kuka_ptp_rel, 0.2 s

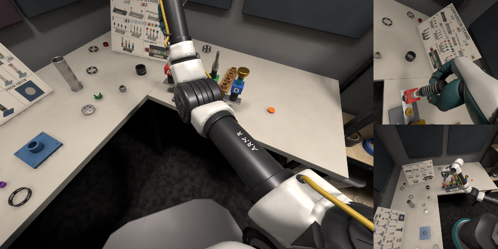R joints 79 -7 67 0 -103 -4, 692 -153 282, 0 0 -100, 98 18 0, 17, tips 15 28 124, 24 59 125, 7 61 124, -10 43 56, -22 41 51. Torso joints 255. Base. Head -18 48. Camera 122 -27 542, 55 -21 -81, -31 -95 3

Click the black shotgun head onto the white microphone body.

PTP_REL {A1 -1.31, A2 -0.02, A3 0.51, A4 -0.11, A5 0.78, A6 -0.15}
GRIP(1.9)
